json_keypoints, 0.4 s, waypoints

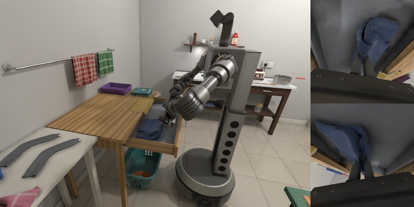R 418 87 89, 33 62 -71, -90 -1 -44, 10. L 413 250 98, 42 -30 -86, 90 1 43, 8. Base. Camera 280 1171 714, 18 -89 -42, -98 -21 2
{"right": {"points": [377.8, 12.5, 173.9, 431.3, 87.0, 95.1, 404.4, 86.5, 82.0]}, "left": {"points": [362.9, 286.3, 201.0, 425.2, 250.1, 104.1, 400.3, 249.7, 92.2]}, "base": [0.0, 0.0, 0.000]}

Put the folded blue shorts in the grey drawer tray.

{"right": {"points": [371.9, 13.7, 156.9, 402.0, 87.9, 66.5, 376.8, 87.5, 61.5]}, "left": {"points": [362.3, 286.7, 186.5, 398.9, 250.2, 77.3, 372.4, 249.9, 71.9]}, "base": [-0.2, 0.0, 0.000]}
